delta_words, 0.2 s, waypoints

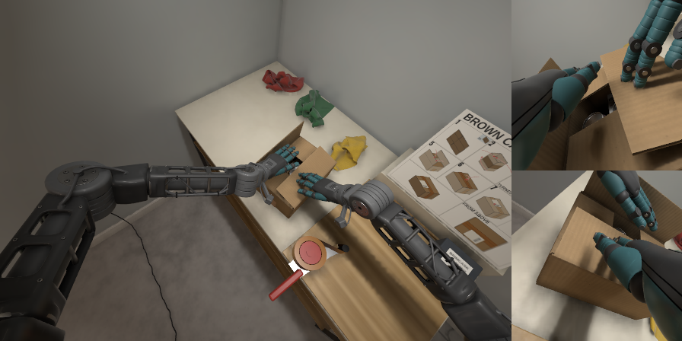R 214 663 229, 6 99 -8, -55 10 83, 32, tips 56 103 75, 27 143 97, 5 158 94, -18 145 97. L 85 673 348, 19 96 21, -64 28 -72, 29, tips 56 -104 75, 27 -144 97, 4 -152 103, -18 -145 97. Base. Head 10 62. Camera 1598, 0 88 47, 100 0 0

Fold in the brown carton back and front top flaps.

R down 14 near 2 tipnear 1 tipright 1 close 2t501500500i500499501m501495506 L left 9 up 37 near 9 tipnear 5 tipleft 5 open 1t499500500i500501500m500499499r500499499 B500500500
